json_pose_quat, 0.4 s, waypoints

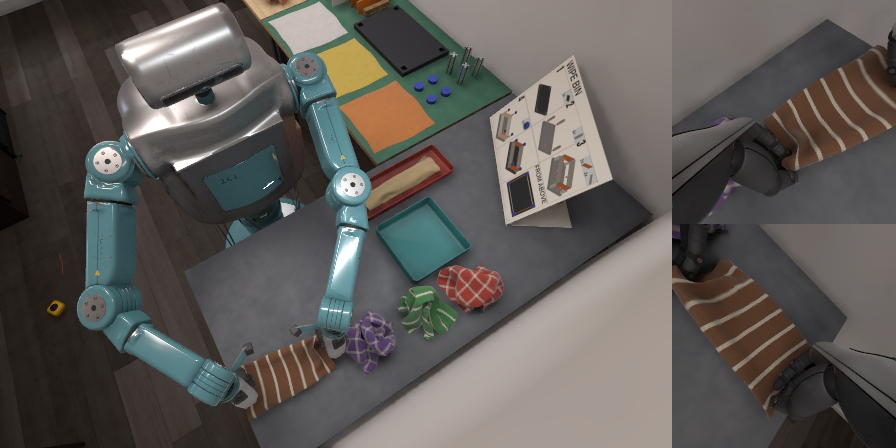R 560 -250 784, -55 0 -84, 84 0 -55, 6, tips 15 37 124, 21 59 126, 4 58 125. L 575 -33 783, -54 -18 -82, -83 -1 55, 2, tips 15 -38 124, 22 -57 125, 3 -53 125. Base. Camera 757 -40 1781, -40 19 -90, 51 86 -5
{"right": {"position": [0.560, -0.250, 0.784], "rotation": [0.202, -0.676, -0.679, 0.203], "gripper": 0.006, "thumb": [0.015, 0.037, 0.124], "index": [0.021, 0.059, 0.126], "middle": [0.004, 0.058, 0.125]}, "left": {"position": [0.575, -0.033, 0.783], "rotation": [0.263, 0.695, -0.653, -0.144], "gripper": 0.002, "thumb": [0.015, -0.038, 0.124], "index": [0.022, -0.057, 0.125], "middle": [0.003, -0.053, 0.125]}, "base": [0.000, 0.000, 0.000]}

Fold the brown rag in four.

{"right": {"position": [0.561, -0.250, 0.802], "rotation": [0.172, -0.684, -0.688, 0.172], "gripper": 0.020, "thumb": [0.015, 0.029, 0.124], "index": [0.021, 0.064, 0.126], "middle": [0.004, 0.065, 0.125]}, "left": {"position": [0.575, -0.032, 0.801], "rotation": [0.220, 0.685, -0.683, -0.127], "gripper": 0.021, "thumb": [0.015, -0.032, 0.124], "index": [0.021, -0.064, 0.125], "middle": [0.004, -0.066, 0.125]}}
